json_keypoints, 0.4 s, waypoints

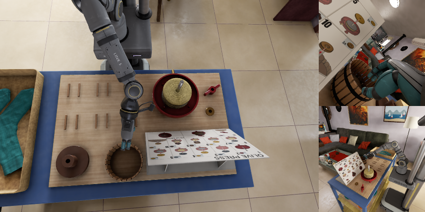R 633 61 954, 34 -9 -93, 90 -24 35, 26, tips 12 20 104, 18 58 105, 3 59 105. Base. Camera 725 112 1692, -30 11 -95, 8 99 9
{"arm": {"points": [592.3, 72.5, 1066.3, 612.8, 66.8, 946.0, 654.1, 55.8, 962.2], "thumb": [12.3, 20.2, 104.2], "index": [17.8, 58.2, 105.1], "middle": [3.1, 58.9, 105.1]}, "base": [0.0, 0.0, 0.000]}

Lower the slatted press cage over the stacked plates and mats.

{"arm": {"points": [592.8, 72.8, 1021.6, 613.1, 67.1, 901.3, 654.4, 56.0, 917.4], "thumb": [12.3, 20.0, 104.1], "index": [17.8, 57.5, 105.0], "middle": [3.1, 58.3, 104.9]}, "base": [0.1, -0.1, 0.000]}
